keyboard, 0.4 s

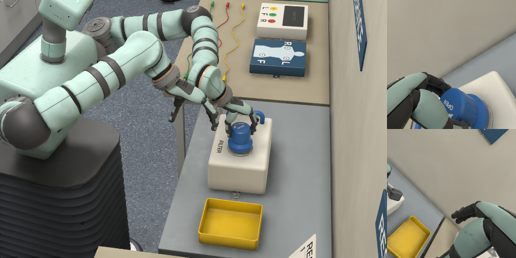R -17 757 1044, 0 100 0, 97 0 -24, 81, tips 13 -10 103, 18 89 104, 3 90 105. L 108 933 1233, 0 100 -1, -97 -1 -23, 47, tips 14 -10 105, 18 -69 105, 3 -69 105. Base. Camera 1091, -1 60 80, 100 2 0

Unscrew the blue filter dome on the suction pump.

R> s1 L> q28 z2 thumb -3 27 5 index 1 -20 3 middle -1 -13 2
